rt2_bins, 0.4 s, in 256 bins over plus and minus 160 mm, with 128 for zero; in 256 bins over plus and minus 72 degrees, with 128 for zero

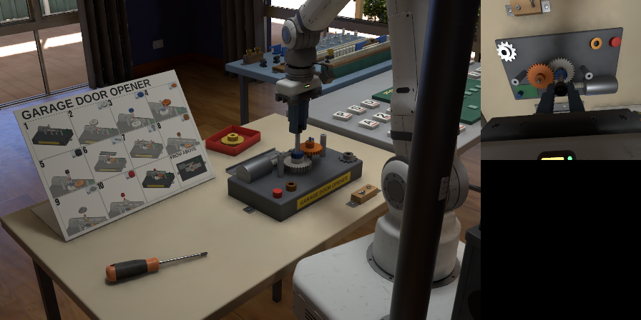R 474 -21 164, 1 0 -100, -26 97 0, 21. Base. Camera -491 636 645, 80 -41 -44, -47 -88 -3

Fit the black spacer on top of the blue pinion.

0 128 128 93 128 128 128 225 128 128 128
